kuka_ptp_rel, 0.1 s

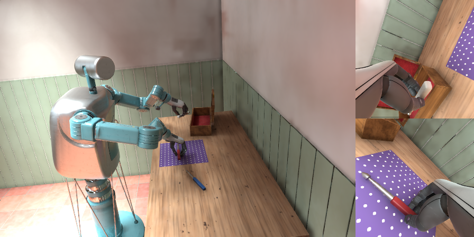R joints 91 15 -104 105 39 -81 100, 500 -6 19, 0 0 -100, 100 0 0, 11, tips 16 33 124, 22 58 126, 5 59 126. L joints 59 38 -41 124 21 -105 28, 540 239 159, 18 37 -91, -98 19 -12, 12, tips 14 -31 124, 21 -56 126, 5 -59 125. Torso joints 242. Base. Camera 512 -1332 796, 0 92 -39, 100 -4 -9

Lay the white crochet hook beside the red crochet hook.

R: GRIP(0.0)
R: SET_thumb({thumb_x -0.9, thumb_y -8.8, thumb_z 4.0})
R: SET_index({index_x 0.2, index_y 5.8, index_z 2.9})
R: SET_middle({middle_x -0.1, middle_y 1.6, middle_z 0.7})
L: GRIP(0.0)
